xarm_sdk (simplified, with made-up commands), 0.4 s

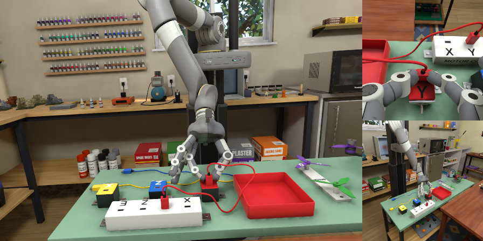R 635 -149 72, 74 -12 -66, -14 -99 2, 11, tips 0 -18 174, 30 95 176, 0 16 177, -30 94 176. Base. Camera 1178 -261 354, -97 8 -23, 10 99 -6
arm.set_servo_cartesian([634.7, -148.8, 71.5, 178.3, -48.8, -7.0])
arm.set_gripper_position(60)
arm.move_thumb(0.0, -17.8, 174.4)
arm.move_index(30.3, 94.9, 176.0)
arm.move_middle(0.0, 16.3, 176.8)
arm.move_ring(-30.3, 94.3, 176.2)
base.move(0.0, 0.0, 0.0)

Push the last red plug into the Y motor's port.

arm.set_servo_cartesian([634.3, -149.6, 74.6, 178.4, -48.3, -7.2])
arm.set_gripper_position(0)
arm.move_thumb(0.0, 4.2, 164.4)
arm.move_index(30.3, 94.8, 176.1)
arm.move_middle(0.0, -19.9, 157.0)
arm.move_ring(-30.3, 94.5, 176.1)
base.move(-0.1, 0.0, 0.0)
